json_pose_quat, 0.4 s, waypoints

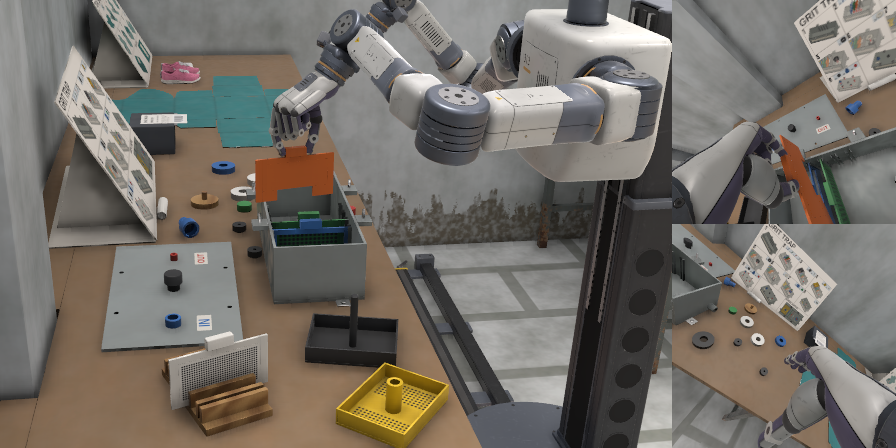R 380 -481 217, 0 0 -100, 100 0 0, 96, tips 15 -12 123, 21 106 124, 4 106 125, -13 107 122, -28 104 102. L 584 31 236, 1 0 -100, -98 -22 -1, 21, tips 15 -21 124, 15 -70 125, 7 -45 62, -10 -42 56, -22 -42 51. Base. Camera 792 1525 752, -17 -90 -40, -98 18 3
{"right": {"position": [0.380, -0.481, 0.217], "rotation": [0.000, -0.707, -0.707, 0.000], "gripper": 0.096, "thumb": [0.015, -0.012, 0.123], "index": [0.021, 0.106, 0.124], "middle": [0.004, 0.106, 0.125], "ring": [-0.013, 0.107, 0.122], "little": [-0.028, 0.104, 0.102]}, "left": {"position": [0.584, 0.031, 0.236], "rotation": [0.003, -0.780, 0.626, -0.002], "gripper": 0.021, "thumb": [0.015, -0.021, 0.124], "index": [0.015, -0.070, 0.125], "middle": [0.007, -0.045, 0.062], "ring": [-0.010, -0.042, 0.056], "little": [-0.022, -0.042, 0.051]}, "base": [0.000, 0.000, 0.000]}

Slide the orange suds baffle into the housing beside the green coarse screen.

{"left": {"position": [0.555, -0.019, 0.212], "rotation": [0.002, -0.772, 0.636, -0.002], "gripper": 0.006, "thumb": [0.017, -0.047, 0.117], "index": [0.018, -0.045, 0.117], "middle": [0.007, -0.044, 0.063], "ring": [-0.011, -0.042, 0.057]}}
